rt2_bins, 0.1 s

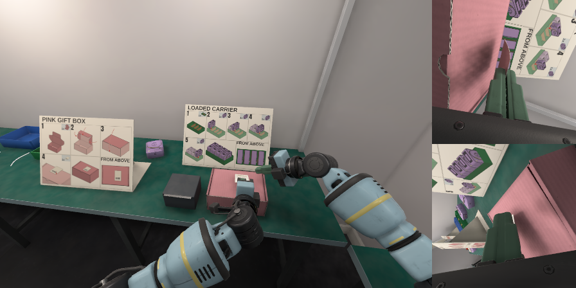R 699 -85 135, 45 69 -57, -32 -47 -82, 0. L 640 -26 124, 96 0 -29, 29 -1 96, 0. Base. Camera 203 11 568, 83 11 -55, 13 -99 0

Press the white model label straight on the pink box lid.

0 128 128 128 128 128 128 255 128 128 127 128 128 128 255 128 128 128
